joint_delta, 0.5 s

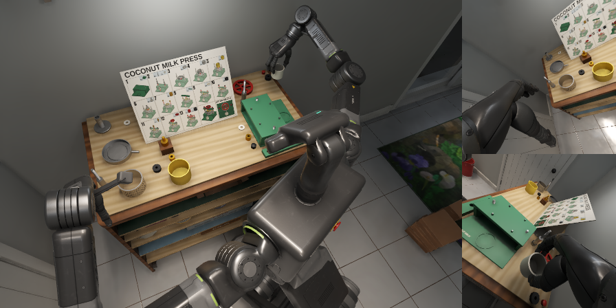R joints 93 66 -69 51 114 -102 -79, 465 -512 175, 0 0 -100, 30 95 0, 46, tips 15 15 124, 24 76 125, 6 76 125, -10 42 56, -22 42 51. L joints 125 80 -78 112 97 -94 24, 371 367 320, 0 0 -100, -98 18 0, 96, tips 15 12 123, 21 -106 124, 4 -106 125, -13 -107 122, -28 -104 102. Torso joints 293. Base. Camera -60 351 977, 37 -41 -83, -72 -69 1

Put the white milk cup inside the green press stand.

R446531462654550376232485t501512499i500494499m500494499r500500500l501499501 L501499501499500499500500 T499 B500500500
